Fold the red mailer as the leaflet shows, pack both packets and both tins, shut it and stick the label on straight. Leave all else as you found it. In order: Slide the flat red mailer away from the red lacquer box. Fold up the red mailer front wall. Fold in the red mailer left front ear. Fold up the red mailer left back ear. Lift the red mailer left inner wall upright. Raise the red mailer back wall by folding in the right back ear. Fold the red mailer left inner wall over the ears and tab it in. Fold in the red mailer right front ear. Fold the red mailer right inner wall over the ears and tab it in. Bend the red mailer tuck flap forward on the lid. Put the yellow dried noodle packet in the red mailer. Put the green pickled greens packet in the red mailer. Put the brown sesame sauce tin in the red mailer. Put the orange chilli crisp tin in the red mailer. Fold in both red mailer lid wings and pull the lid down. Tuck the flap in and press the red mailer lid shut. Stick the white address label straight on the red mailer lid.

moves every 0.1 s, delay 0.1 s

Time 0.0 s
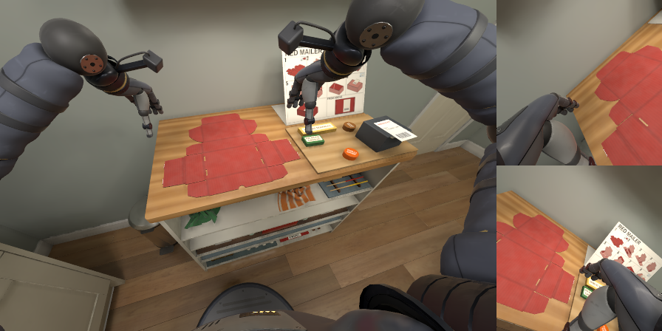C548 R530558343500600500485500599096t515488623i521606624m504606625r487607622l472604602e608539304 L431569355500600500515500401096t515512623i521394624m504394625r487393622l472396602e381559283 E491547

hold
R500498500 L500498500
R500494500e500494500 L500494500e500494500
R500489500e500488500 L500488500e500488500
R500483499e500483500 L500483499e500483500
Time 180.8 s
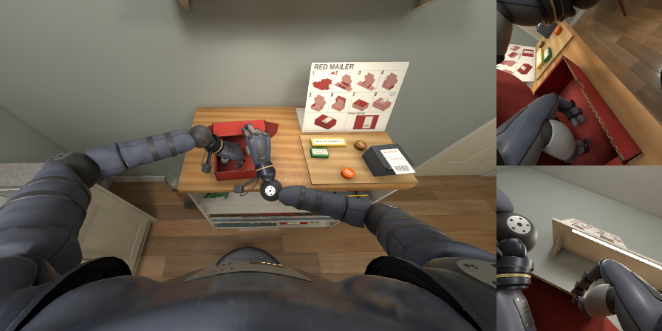C557 R496610356465521591498402522000t513541624i521553626m508555625r490543556l478542551e589616281 L482653349490598517401491491027t515474625i524432625m506432625r490460566l478461560e398587301 E500557

R500493506493500499500e504495504
R500489507492501499500e504494506 Li502492503
R500488508493501499500
R500489508495500499500t505527487
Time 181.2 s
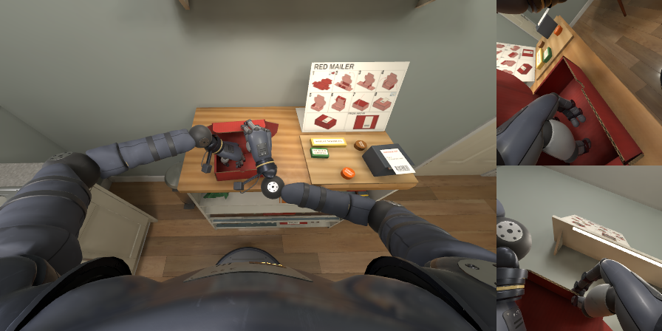C557 R496606356465528589498404529000t514541624i522553626m508554624r490543556l478542551e591615282 L482653349490598517401491491026t515474625i524432625m506432625r490460566l478461560e397587300 E500557

R500494507497500499500
Li501491502
hold
hold
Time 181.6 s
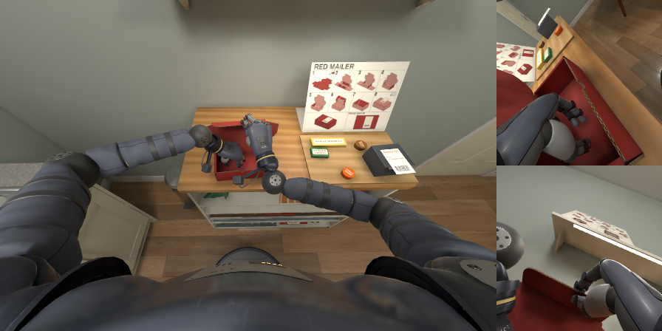C557 R496603357465532588497406533000t515542624i522554626m508554625r490543556l478542551e591613284 L482652349490598517401491491026t515474625i524433626m506432625r490460566l478461560e397587300 E500557

hold
Rt505526488m497486492
R501501504
Li501491501
hold
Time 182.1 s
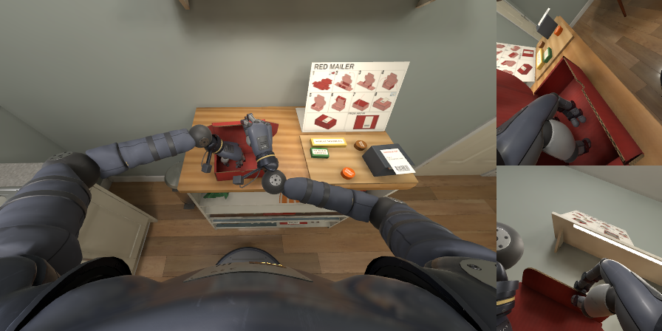C557 R496603357465532588497406533000t515542624i522554626m506554625r490543556l478542551e591613284 L482652349490598517401491491026t515474625i524433626m506432625r490460566l478461560e398587300 E500557

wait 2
Rt503520492i498487495m500489495
Rt501507498i500495499m500496499
Rt500499500i500501500m500501500
Rt500498500i500502500m499502500
Rt500497500i500504500m499503499 Li502492503
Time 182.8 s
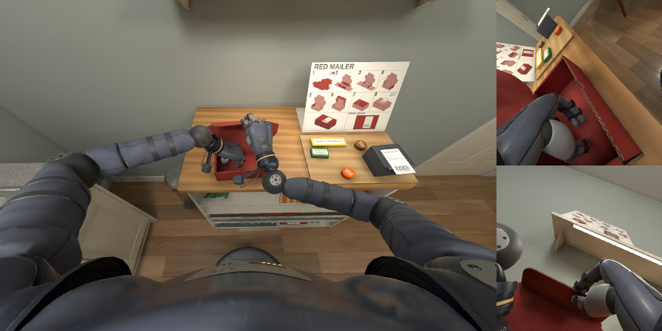C557 R496602357465532588496406533000t515540625i523555627m506555626r490543556l478542551e592613284 L482653349490598517401491491027t515474625i524432625m506432625r490460566l478461560e398587300 E500557

Rt500496499i499504499m499504499
Rt500488500i500512499m500512500r500499502l501498502
Rt500481500i500517499m501519500r500498506l500499503
Rt500475500i501523499m501525500r500499504l501498506
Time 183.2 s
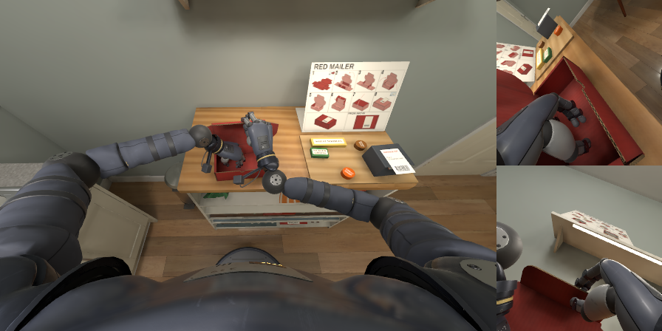C557 R496603357465532588497406533011t515535624i522561626m505561625r490543557l478542551e591613284 L482652349490598517401491491026t515474625i524433625m506432625r490460566l478461560e397587300 E500557

Rt500480500i501518500r500499503l500499503
Rm500509500r500500502 Li501491502
Rl500500502
Ri501501500r500500502
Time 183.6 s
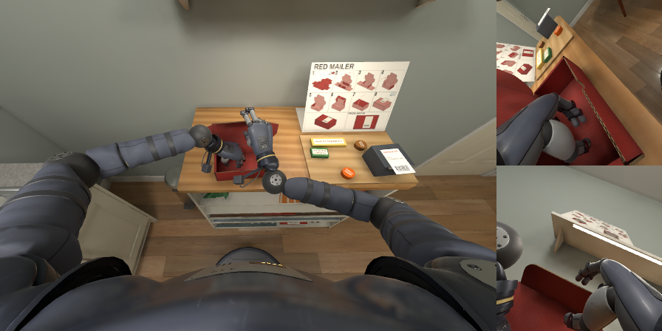C557 R496603357465532588497406533059t515510624i523585626m506585625r490541562l478540556e591613284 L482652349490598517401491491026t515474625i524433626m506432625r490460566l478461560e397587300 E500557

Rr500500502
Rr500500502l501500502
R499501503499500500500r500500502
R500500502498500500500
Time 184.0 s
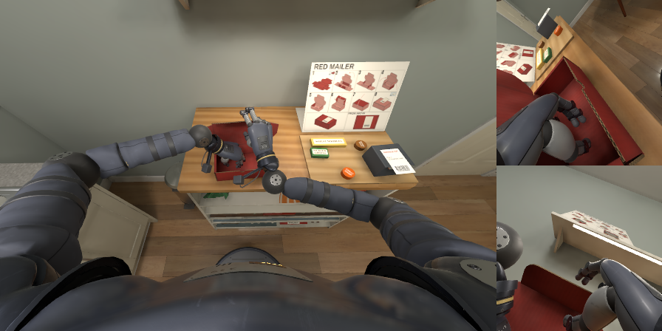C557 R496603357465532588496406533062t515508624i524586626m506585625r490541564l478540559e591613284 L482652349490598517401491491026t515474625i524433626m506432625r490460566l478461560e397587300 E500557

R500497499496500500500 Li501490502
R500494495495500500500r500499501
R501489490493500499500
R503487488490500499500 L493516501
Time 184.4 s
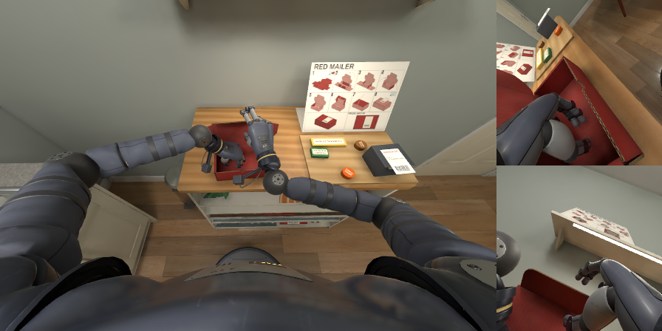C557 R497600354465538586496408539062t515508624i524586626m506585625r490540566l479540559e592613283 L482652349490598517401491491026t515474625i523433626m506432625r490460566l478461560e397587300 E500557

R509491493487501498500 L493508501
R516496500485501497500 L494499500
R521499504484501496500e517481507 L496488499501500503500i502493501
R523500504483502496500e518477508 L499476496502500502500i501497500
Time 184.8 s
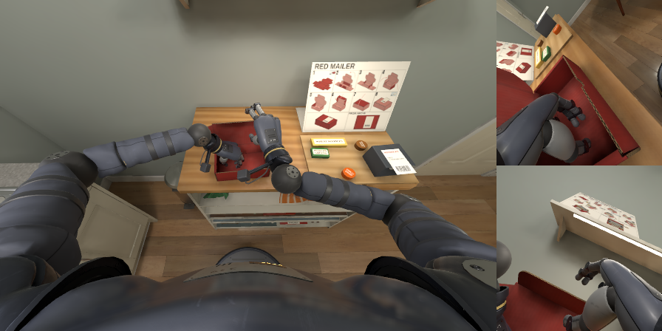C557 R502597350468556577494418557062t515508624i524586626m506585625r490540566l479540559e597609283 L480651347488598516401489491030t515474625i524425627m506432625r490460566l478461560e397586299 E500557

R524500503482502496500e517477507 L500465491503500501500i499506499
R524501502482502496500e517477506 L500462487504499501500i499508498
R524501503482502496500e516476506 L495467488503496500500i499507499
R524501506482502496500e516477505 L490474492502494499500i500504499
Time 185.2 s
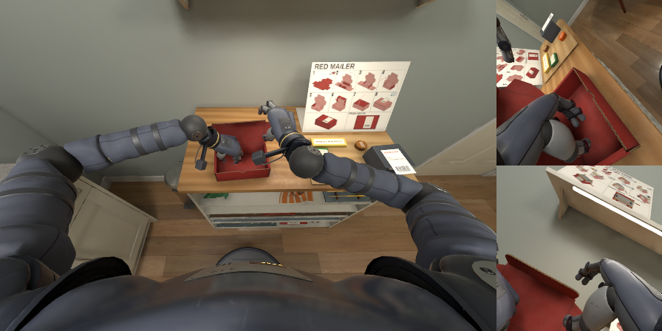C557 R513598351474576560491436577062t515508624i524586626m506585625r490540566l479540559e604599287 L480636344486597521401488489027t515474625i524430626m506432625r490460566l478461560e393580299 E500557

R524503506482502496500e514477504 L484483495500490498500
R524504505482502496500e513478503 L480491496498486497500
R524508503483502495500e511481501 L477494498498485496500
R523514502484502495500 L476495498498484496500
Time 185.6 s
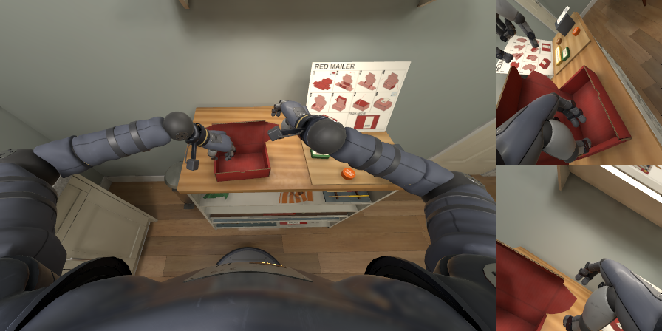C557 R524600353480590538491460591062t515508624i524586626m506585625r490540566l479540559e611589288 L472630341486597518404492472026t515474625i524433625m506432625r490460566l478461560e386576293 E500557

R522523501485502495500 L475496499498484496500
R522531501485503494500 L475496499498484496500
R523539500486503493500 L476496498498484497500
R523542500488503493500 L476495498498484497500
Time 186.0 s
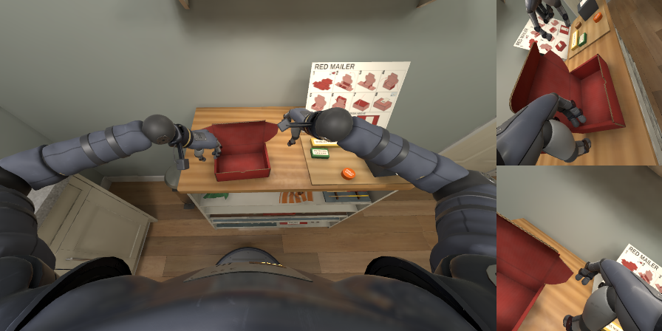C557 R535612352490598516492483598062t515508624i524586626m506585625r490540566l479540559e614586287 L461628341489599512414496450026t515474625i524433625m506432625r490460566l478461560e378575285 E500557

R527538504490503494500 L475496498497484496500
R531532508492502495500 L475496498497483496500
R535524513495502497500e511494490 L476495498498483496500
R539517518497502498500e512490491 L476495499498484497500
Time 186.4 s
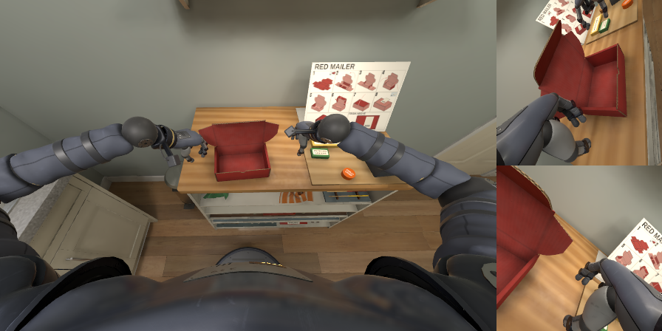C557 R548628354498600502494498600062t515508624i524586626m506585625r490540566l479540559e616587283 L451626339493600506429499429026t515474625i524433625m506432625r490460566l478461560e372572276 E500557

R544510522 L475495499498484497500
R546506525500501500500 L475495498498484496500
R547504526500502500500 L475495498498484496500
R546503526 L477496498498485497500
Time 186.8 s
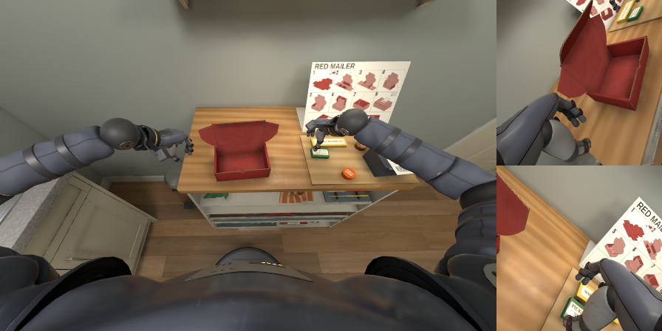C557 R567632364499600500496500600062t515508624i524586626m506585625r490540566l479540559e621582279 L440623339498600502449500414026t515474625i524433625m506432625r490460566l478461560e367569267 E500557

R546504526 L486498499499491498500
R545506525501501500500
R538510521501502500500
R529515516
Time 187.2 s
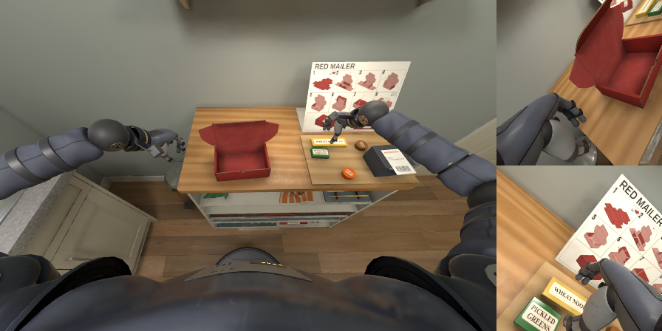C557 R587634376499600500498500600062t515508624i524586626m506585625r490540566l479540559e623580278 L435622338500600500459500409026t515474625i524433625m506432625r490460566l478461560e365566262 E500557

R516523509
R505528503
R500519500500500499500
hold
